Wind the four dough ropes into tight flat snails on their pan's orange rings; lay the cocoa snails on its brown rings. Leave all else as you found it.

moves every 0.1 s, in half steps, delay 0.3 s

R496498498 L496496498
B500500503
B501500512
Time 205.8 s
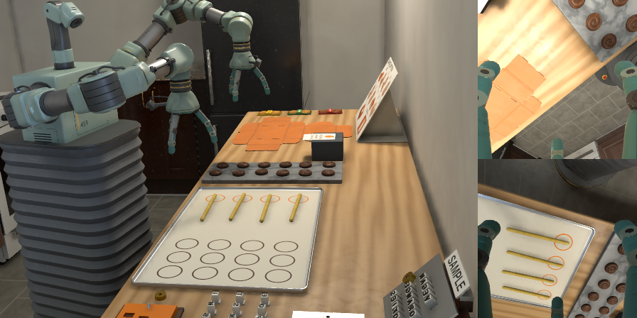C518 R453614653500600500541500591142t500418647i571541647m429541647e410563597 L498603759500600500459500409142t500582647i571459647m429459647e439526795

B502500524
L497498501 B503499537
B504499548
B505499558
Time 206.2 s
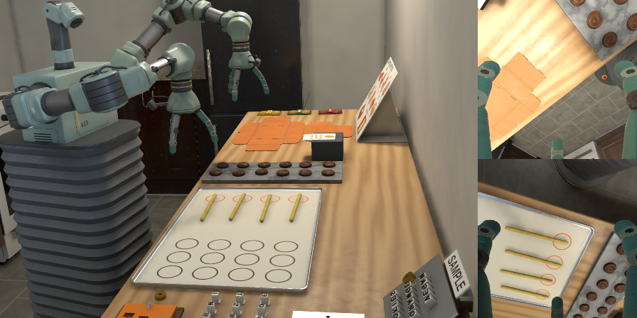C518 R454614654500600500540500592142t500418647i571541647m429541647e412563597 L496602761500600500461500408142t500582647i571459647m429459647e438526796

B506499566
B506499574
B507499579
B507499583
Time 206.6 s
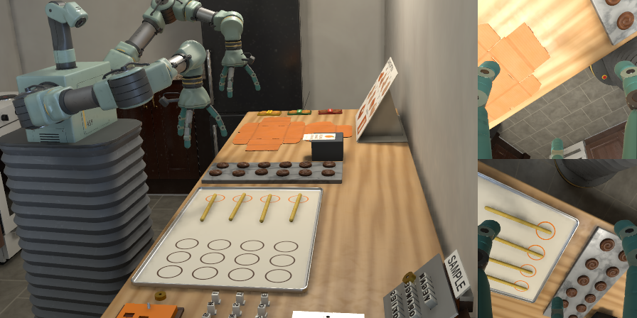C518 R461614668500600500526500596142t500418647i571541647m429541647e426563605 L488603780500600500474500403142t500582647i571459647m429459647e427526805

B507499584
B507499584
B507499581
B507499577
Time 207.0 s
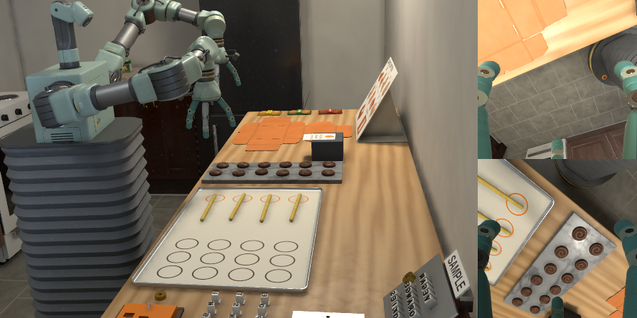C518 R469614692500600500504500600142t500418647i571541647m429541647e448563622 L470603807500600500496500400142t500582647i571459647m429459647e405526818

B506499570
B505499562
B504499553
B503499542
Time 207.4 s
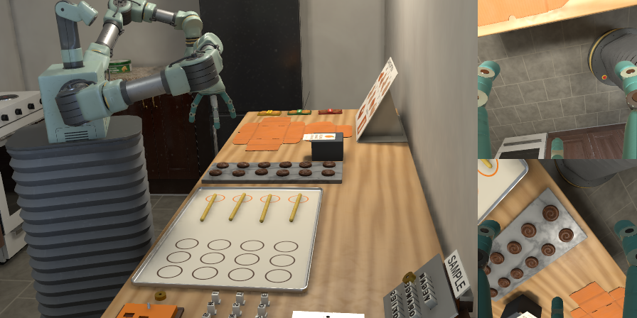C518 R471614717500600500482500598142t500418647i571541647m429541647e466563644 L446603830500600500519500402142t500582647i571459647m429459647e380526826

B503500530
B502500518
R499498497
hold
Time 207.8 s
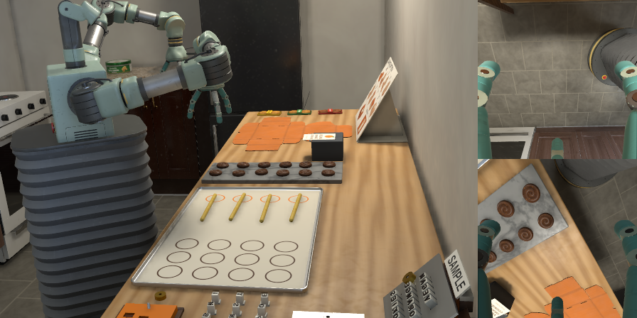C518 R469614733500600500468500595142t500418647i571541647m429541647e476563662 L429603841500600500532500405142t500582647i571459647m429459647e362526828

hold
hold
hold
hold
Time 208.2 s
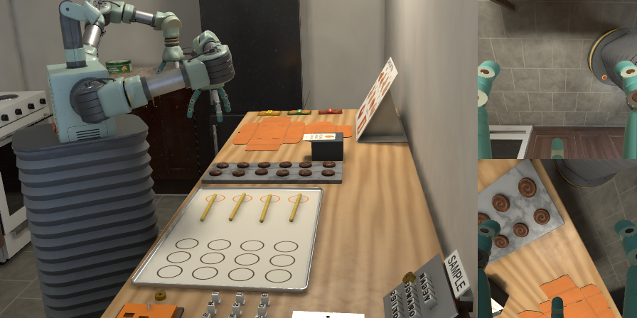C518 R468614735500600500466500594142t500418647i571541647m429541647e477563666 L427603843500600500534500406142t500582647i571459647m429459647e359526828

hold
hold
hold
R502500492500498500500t500505500i496498500m504498500
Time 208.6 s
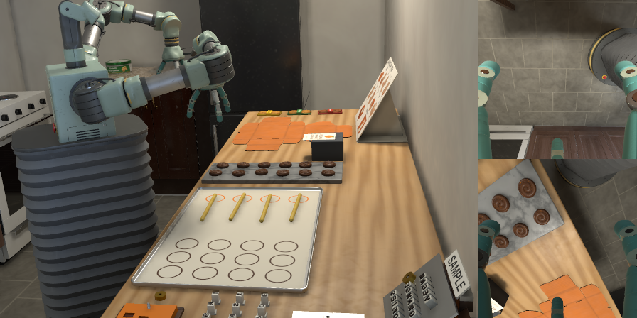C518 R468614735500600500466500594142t500418647i571541647m429541647e477563666 L426603842500600500534500406142t500582647i571459647m429459647e359526828

R505502487500494500500
R514506478500490500500i496498500m504498500
R521510468500488500500t500503500i497498500m503498500
R528514458500486500500t500503500i497498500m503498500
R530516455500486500500t500503500i497498500m503498500
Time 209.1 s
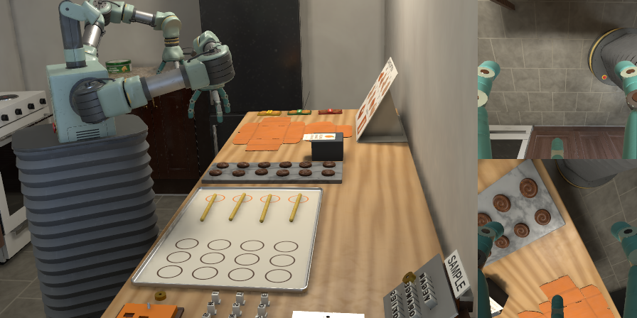C518 R469614734500600500465500593139t500423647i567539647m433539647e477563665 L426603842500600500534500406142t500582647i571459647m429459647e359526828

R532518451500484500500t500503500i497498500m503498500
R532518451500484500500t500503500i497498500m503498500
R533518452501484498500t500503500i497498500m503498500
R533518452501486498500t500503500i497498500m503498500
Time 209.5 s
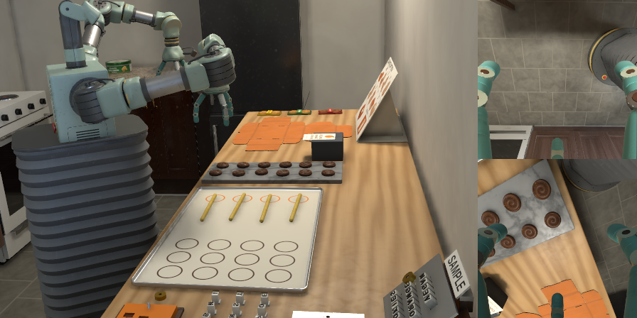C518 R474617728500600500457500590130t500426647i563536647m437536647e478564659 L426603842500600500534500406142t500582647i571459647m429459647e359526828

R533518452500486500500t500503500i497498500m503498500
R533518452500486500500t500503500i497498500m503498500
R533518452500484500500t500503500i497498500m503498500
R533518452500484500500t500503500i497498500m503498500
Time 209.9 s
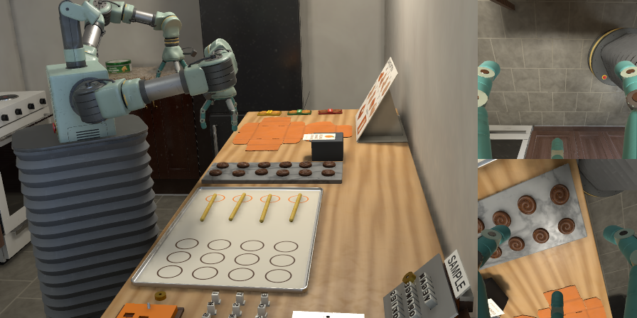C518 R479620721500600500450500586121t500431647i559534647m441534647e479566651 L426603842500600500534500406142t500582647i571459647m429459647e359526828

R532518451500484500500t500503500i497498500m503498500
R533518452500486500500t500503500i497498500m503498500
R533518452500486500500t500503500i497498500m503498500
R533518452500486500500t500503500i497498500m503498500
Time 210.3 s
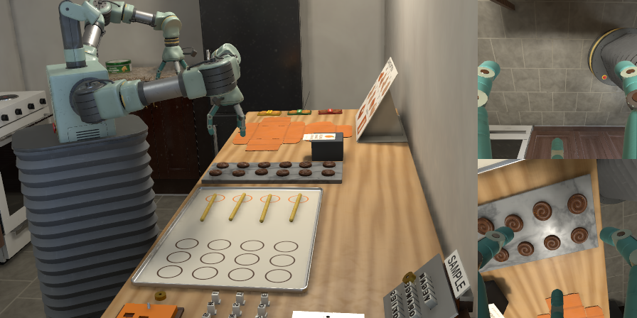C518 R485624713500600500442500581114t500434647i556532647m444532647e478567644 L426603842500600500534500406142t500582647i571459647m429459647e359526828

R533518452501486498500t500503500i496498500m504498500
R533518452501484498500t500503500
R532518451500484500500t500503500i496498500m504498500
R532518451500484500500t500503500i496498500m504498500
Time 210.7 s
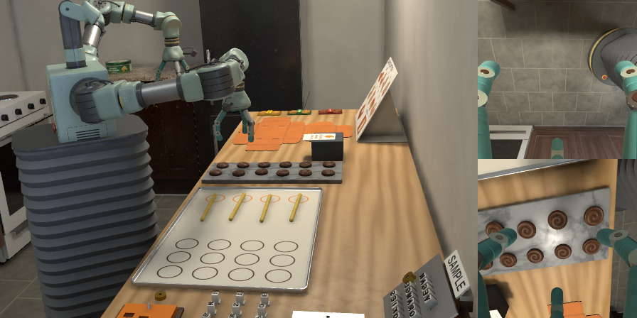C518 R491627706500600500435500576106t500438647i553530647m448530647e478569637 L426603842500600500534500406142t500582647i571459647m429459647e359526828

R533518454500486500500t500503500
R533518452500486500500t500503500i496498500m504498500
R533518452500486500500t500504500i496498500m504498500
R533518452500484500500i496498500m504498500
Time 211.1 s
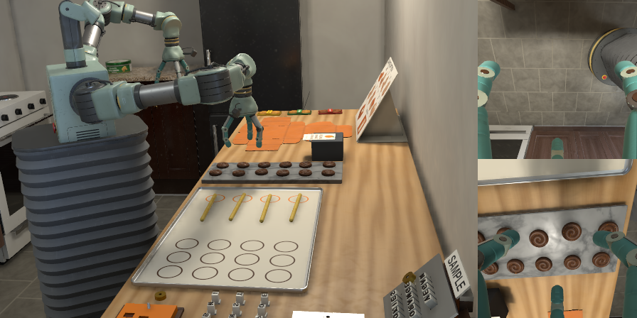C518 R496630698500600500429500570097t500442647i548528647m452528647e476570631 L426603842500600500534500406142t500582647i571459647m429459647e359526828

R533516452501484498500t500504500i496498500m504498500
R531518453501484498500i496498500m504498500
R532518451500486500500t500504500i496498500m504498500
R533518454500486500500t500504500i496498500m504497500
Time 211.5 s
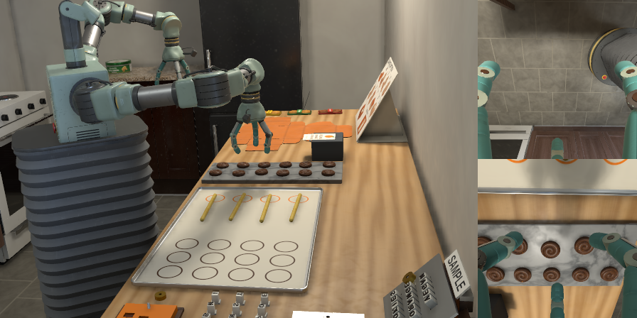C518 R502634691500600500423500564088t500446647i544525647m456525647e475572626 L427603842500600500534500406142t500582647i571459647m429459647e359526828

R533516452500486500500t500504500i496497500m504497500
R533518454500486500500t500505500i496497500m504497500
R533518454498484499500t500505500i496497500m505498500
R533518454498484499500t500505500i495497500m505498500
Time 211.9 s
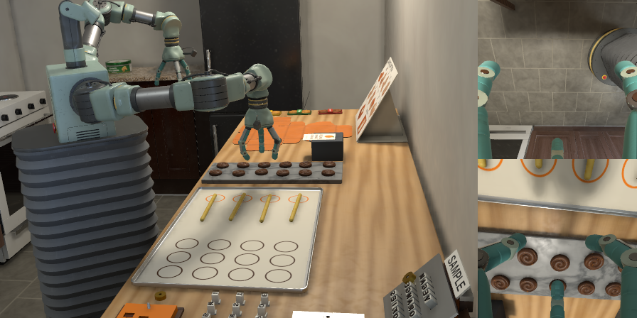C518 R508637683500600500418500557078t500450647i540523647m460523647e474573621 L426602842500600500534500406142t500582647i571459647m429459647e359526828

R533518454501484498500t500505500i495498500m505497500
R533518454501486498500t500505500i495497500m505497500
R532518451501486498500t500505500i495497500m505497500
R533516452500486500500t500506500i495497500m505497500
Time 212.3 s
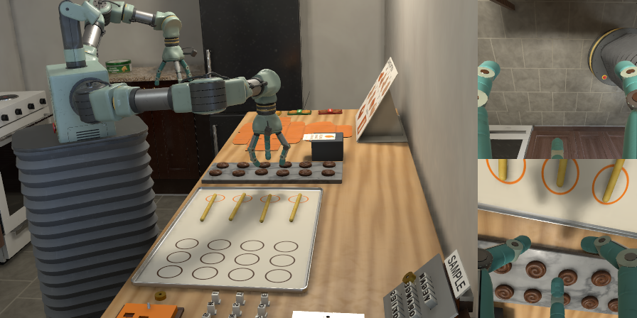C518 R514640675500600500413500550067t500456647i535520647m465520647e473574619 L427602842500600500534500406142t500582647i571459647m429459647e359526828

R533518452500484500500t500506500i495497500m505497500
R533518454500484500500t500506500i495497500m505497500
R533518454500484500500t500506500i495497500m505497500
R531518453500486500500t500506500i495497500m505497500
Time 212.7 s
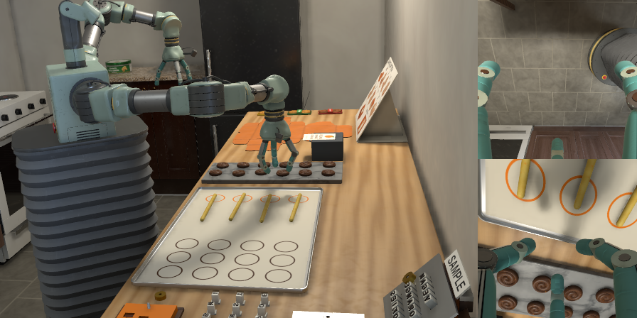C518 R519644668500600500409500542054t500463647i529517647m471517647e472576616 L427602842500600500534500406142t500582647i571459647m429459647e359526828

R533518454498486499500t500506500i495497500m505497500
R533518454499486497500t500506500i495497500m505497500
R531516457499484497500t500506500i495497500m505497500
R527514460501484498500t500506500i495497500m505497500
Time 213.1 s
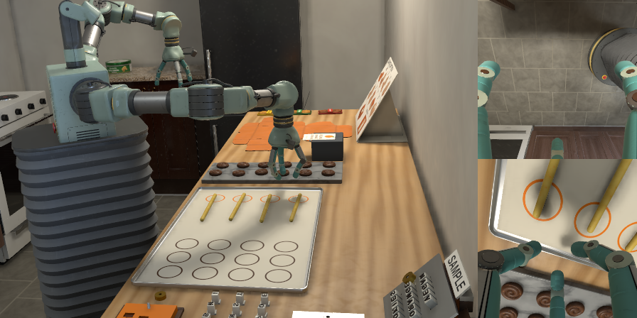C518 R525647660499600500406499534040t500470647i523513647m477513647e471578615 L427602842500600500534500406142t500582647i571459647m429459647e359526828

R521510468500488500500t500506500i495497500m505497500
R514506478500490500500t500506500i495497500m505497500
R506502488t500506500i494497500m505497500
Rt500506499i494497499m506497499
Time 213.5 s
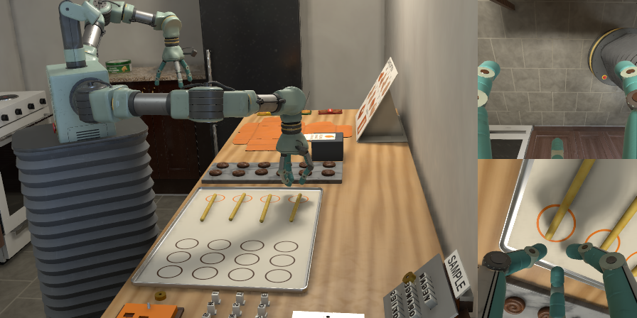C518 R531650653500600500403500526026t500478647i518510647m482510647e472579615 L427602842500600500534500406142t500582647i571459647m429459647e359526828

Rt500506499i494497499m506497499
Rt500505500
Rt500504500
Rt500502499i496498498m504498498
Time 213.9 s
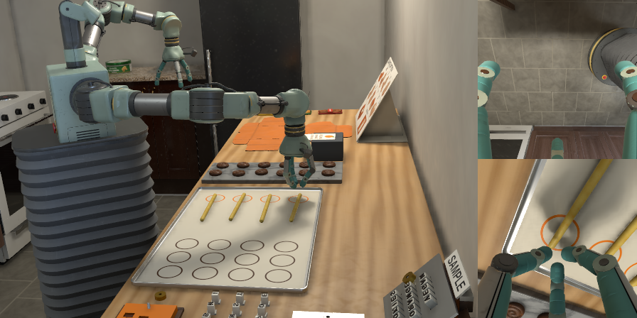C518 R532651651500600500403500522012t500485647i511507647m489507647e472580615 L427602842500600500534500406142t500582647i571459647m429459647e359526828

Rt500507496i489494494m511493494
Rt500502499i498499499m502498499
R496494500t500506498i493496496m507496496
Rt500501500i499500499m501500499
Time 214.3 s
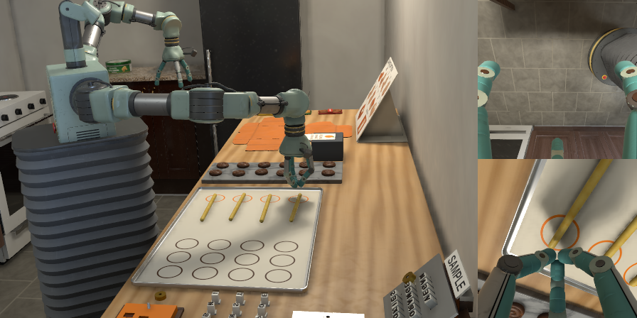C518 R532651651500600500403500522002t500490646i507504646m493504646e472580615 L427602842500600500534500406142t500582647i571459647m429459647e359526828

Rm502500499
R496496498t500501500i498499499m502499499
hold
hold
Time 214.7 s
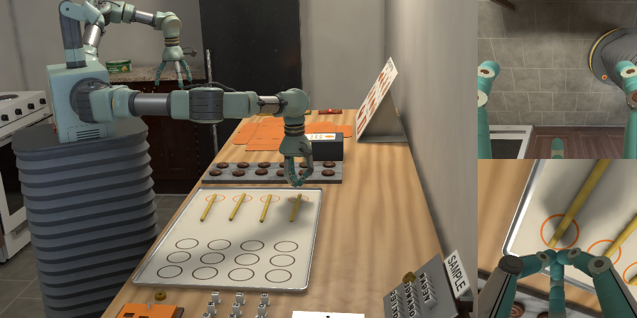C518 R532651651500600500403500522000t500491646i507504645m493504645e472580615 L427602842500600500534500406142t500582647i571459647m429459647e359526828

R499508493
R502520487t500499501i501501501m499501501
R502532483
R502534483m499501501
R500530487
R499520493500504500500
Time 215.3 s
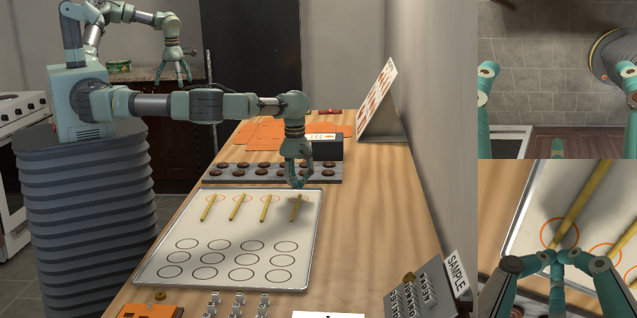C518 R532653650500600500403500522002t500490646i508504646m493504646e472581615 L427602842500600500534500406142t500582647i571459647m429459647e359526828

R498512499500520500500
R497504501500542500500
R500500500500578500500
R501498498500610500500
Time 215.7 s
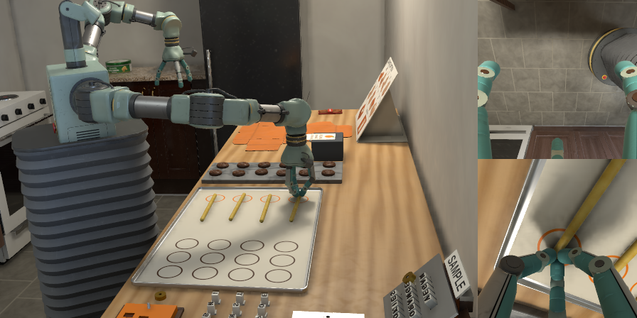C518 R533658648500600500403500523003t500490647i508504646m492505647e471584615 L427602842500600500534500406142t500582647i571459647m429459647e359526828

R504498497500632500500
R505498498500642500500
R506498496500644500500
R507498495500640500500m499500500
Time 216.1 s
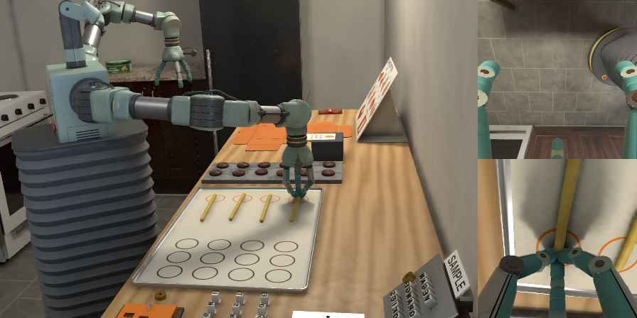C518 R533658648500600500422500563003t500490647i508504646m492505647e472585615 L427602842500600500534500406142t500582647i571459647m429459647e359526828

R505498494500618500500
R503496495500590500500
R500488496500552500500
R497482496500526500500
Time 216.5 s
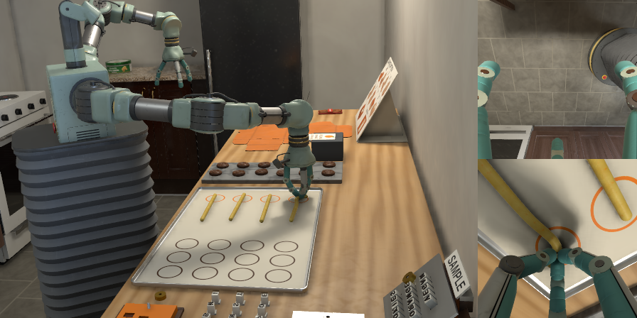C518 R534658648500600500492500600003t500490647i508504646m492505646e472587616 L427602842500600500534500406142t500582647i571459647m429459647e359526828

R495474488500514500500
R490470475500514500500
R483468446500524500500
R472470414500534500500
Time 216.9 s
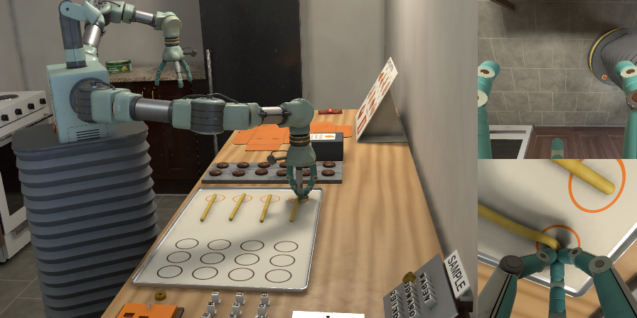C518 R535657647500600500523500597003t500490647i508504646m491505646e472587616 L427602842500600500534500406142t500582647i571459647m429459647e359526828

R465476383500544500500
R458484366500546500500
R457492364500548500500
R460496372500546500500
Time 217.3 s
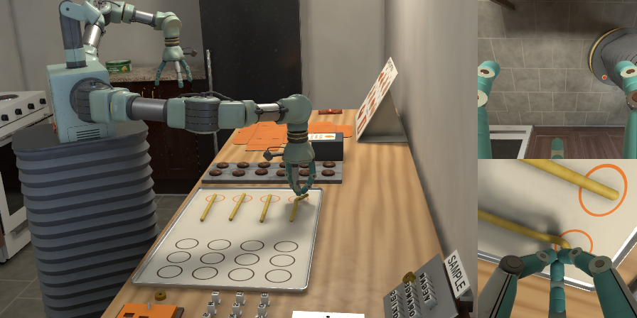C518 R532652638500600500536500593003t500490647i508505646m491505646e469585610 L427603842500600500534500406142t500582647i571459647m429459647e359526828

R469498399500540500500
R477498430500530500500
R487498464500518500500
hold
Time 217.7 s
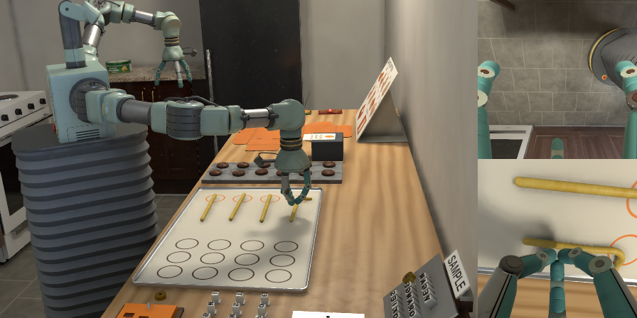C518 R526651616500600501560499580003t500490647i508505646m491505646e460584596 L426602842500600500534500406142t500582647i571459647m429459647e359526828

hold
R496496498
hold
hold
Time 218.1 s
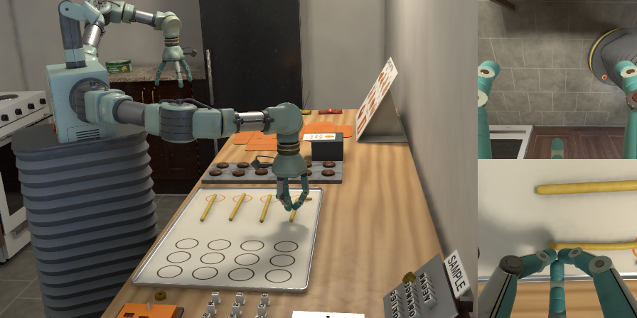C518 R524651609500600501568499573003t500490647i508505646m491505646e456584591 L427602842500600500534500406142t500582647i571459647m429459647e359526828

hold
R497508501
R497518501
R495528502
R496530500
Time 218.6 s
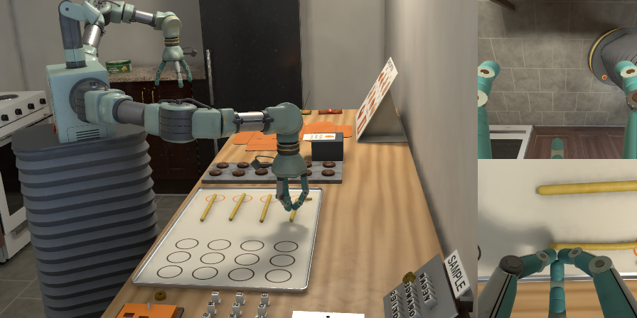C518 R524651609500600501568499573003t500490647i508505646m491505646e455584591 L427602842500600500534500406142t500582647i571459647m429459647e359526828

R496526500
R497520501500498500500
R497510501500482500500
R497504501500458500500
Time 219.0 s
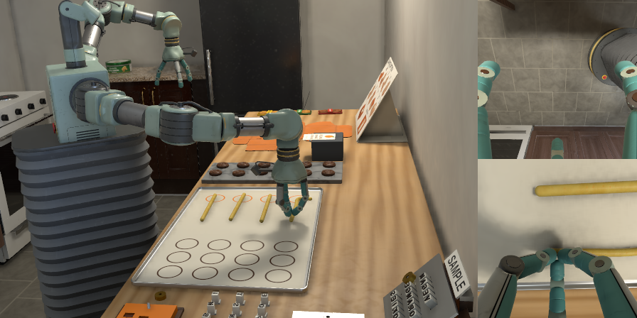C518 R524656609500600501568500573003t500490647i508505646m491505646e456586591 L427602842500600500534500406142t500582647i571459647m429459647e359526828

R498500499498422499500
R501498498500390500500e511488510
R503496499500368500500m501500500
R505496498500358500500
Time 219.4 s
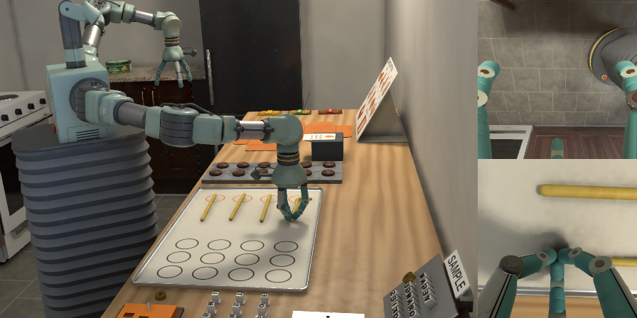C518 R523658609500600501558500581003t500490647i508504646m491505646e456587592 L427602842500600500534500406142t500582647i571459647m429459647e359526828

R508496502501356498500t500501499
R510496503501356498500
R510498503501356498500
R511496505500354500500
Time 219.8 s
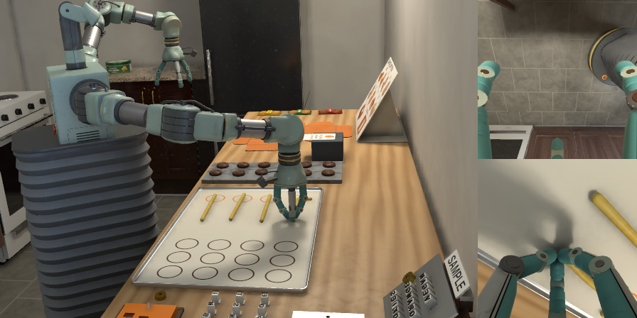C518 R524658609500600500489500599003t500490647i508505646m492505647e457585593 L427602842500600500534500406142t500582647i571459647m429459647e359527827

R512496508500354500500
R510496512500354500500t500500501
R509498513501354498500
R509498513501354498500
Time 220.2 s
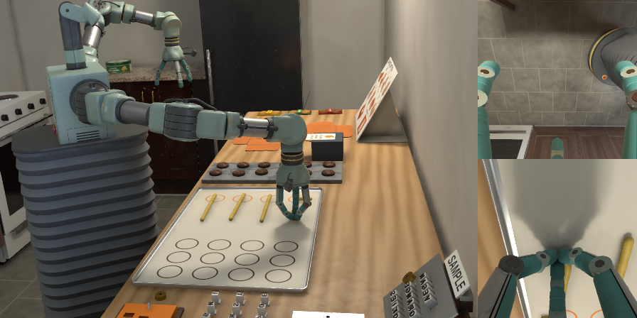C518 R526658609500600500420500560002t500491646i508505646m492505646e458585594 L427602842500600500534500406142t500582647i571459647m429459647e359527827

R509498518501354498500
R506496519501354498500
R505496521500356500500
R502496519500356500500
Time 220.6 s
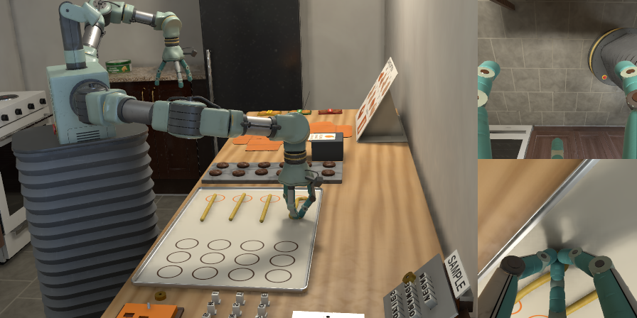C518 R529658611500600500402500482002t500491647i508505646m492505647e460584597 L427602842500600500534500406142t500582647i571459647m429459647e359527827

R501496521500356500500
R497496519501354498500
R494498520501354498500
R493498519501360498500e507492508
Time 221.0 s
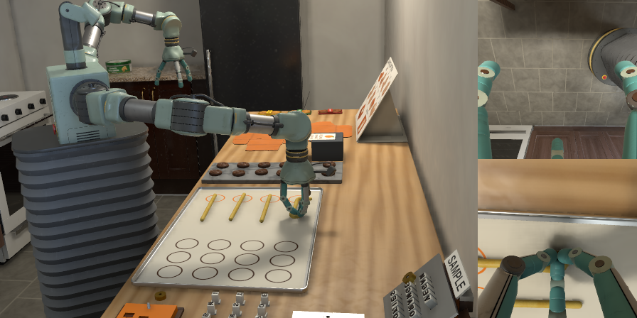C518 R530658615500600500446500416002t500491647i508505646m492505647e462583599 L427602842500600500534500406142t500582647i571459647m429459647e359527827

R493498514500382500500e507492508
R495494511500412500500e504492509
R495490506500448500500e504494506
R496482503500478500500t500497499i503501500m497501500e502490505
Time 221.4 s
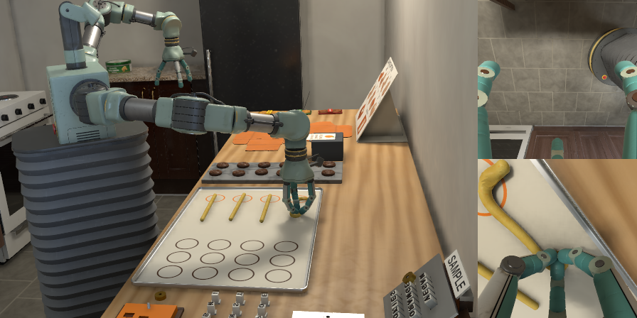C518 R529658618500600500524500403002t500491647i508505646m492505647e463582600 L427602842500600500534500406142t500582647i571459647m429459647e359527827

R497474501500508500500
R496472498500536500500t500497500m498501500
R496468498500574500500
R496468498500608500500
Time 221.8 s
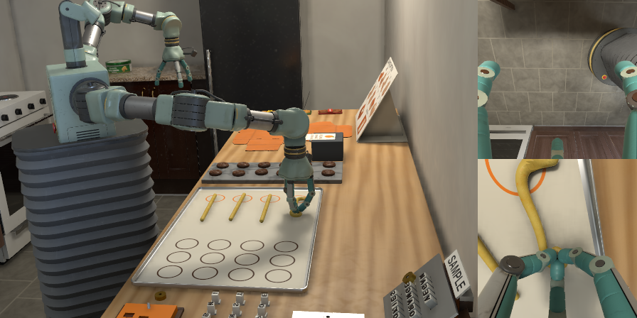C518 R529657619500600500552500415004t500490646i509505646m491505646e463581600 L427603842500600500534500406142t500582647i571459647m429459647e359526828

R496472498500632500500
R496480498500642500500
R496488498500644500500
R496494498500644500500
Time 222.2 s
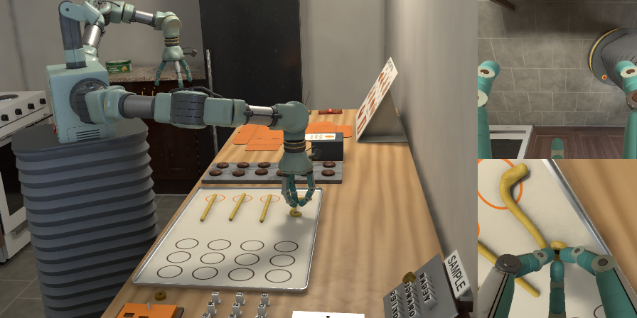C518 R529652619500600500512500401008t500487647i511506646m490506646e462579599 L427602842500600500534500406142t500582647i571459647m429459647e359526828

R496496498500646500500
R496496498500646500500
R495498497500646500500
R495498497499644502500
